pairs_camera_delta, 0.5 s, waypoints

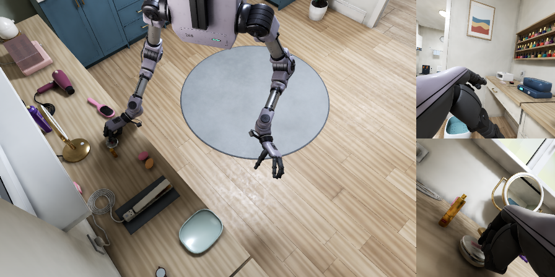R -544 7 1575, -46 78 43, -61 8 -79, 0, tips 21 44 80, 20 47 124, 5 44 74, -11 40 66, -27 37 60. L 266 152 1316, -29 95 9, -64 -26 72, 96, tips 15 12 123, 26 -105 124, 5 -106 125, -16 -106 122, -40 -102 103. Base. Camera 1335, -6 -53 -84

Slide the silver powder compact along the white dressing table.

R: position x=+21 y=-9 z=+15 rotation rx=-0.2 ry=+0.3 rz=-0.2 thumb thumb_x=+0 thumb_y=+0 thumb_z=+1 index index_x=+0 index_y=+0 index_z=+0 middle middle_x=+0 middle_y=+0 middle_z=+0 ring ring_x=+0 ring_y=+0 ring_z=+0 little little_x=+0 little_y=+0 little_z=+0 | L: position x=+0 y=+0 z=+0 | base forward=+0 left=+0 turn_left=+0.0
